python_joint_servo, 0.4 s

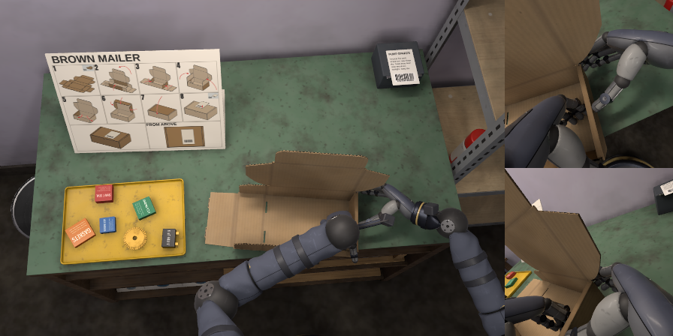R joints 17 30 -20 95 81 -50 26, 546 -104 64, -12 89 -45, 99 10 -8, 84, tips 20 -1 125, 21 98 126, 4 98 125, -12 98 122, -28 98 106. L joints 50 10 -63 97 41 -94 78, 462 -70 46, -39 -25 -89, -91 -4 41, 84, tips 15 3 124, 21 -95 125, 4 -96 125, -13 -93 122, -27 -93 108. Torso joints 680. Base. Camera 213 201 1266, 36 -3 -93, -8 -100 0
right.servo_j([0.291, 0.532, -0.344, 1.650, 1.411, -0.868, 0.447])
right.gripper.move(0.084)
right.move_thumb(0.020, -0.001, 0.125)
right.move_index(0.021, 0.098, 0.126)
right.move_middle(0.004, 0.098, 0.125)
right.move_ring(-0.012, 0.098, 0.122)
right.move_little(-0.028, 0.098, 0.106)
left.servo_j([0.864, 0.178, -1.107, 1.691, 0.711, -1.633, 1.359])
left.gripper.move(0.084)
left.move_thumb(0.015, 0.003, 0.124)
left.move_index(0.021, -0.095, 0.125)
left.move_middle(0.004, -0.096, 0.125)
left.move_ring(-0.013, -0.093, 0.122)
left.move_little(-0.027, -0.093, 0.108)
torso.move(0.680)
base.move(0.000, 0.000, 0.000)

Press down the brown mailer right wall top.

right.servo_j([0.280, 0.530, -0.337, 1.644, 1.433, -0.859, 0.390])
right.gripper.move(0.092)
right.move_thumb(0.016, -0.006, 0.124)
right.move_index(0.021, 0.099, 0.126)
right.move_middle(0.004, 0.101, 0.125)
right.move_ring(-0.012, 0.101, 0.122)
right.move_little(-0.028, 0.100, 0.105)
left.servo_j([0.849, 0.251, -1.333, 1.980, 0.139, -1.581, 1.552])
left.gripper.move(0.085)
left.move_thumb(0.015, 0.002, 0.124)
left.move_index(0.021, -0.097, 0.125)
left.move_middle(0.004, -0.097, 0.125)
left.move_ring(-0.013, -0.097, 0.122)
left.move_little(-0.027, -0.098, 0.106)
torso.move(0.681)
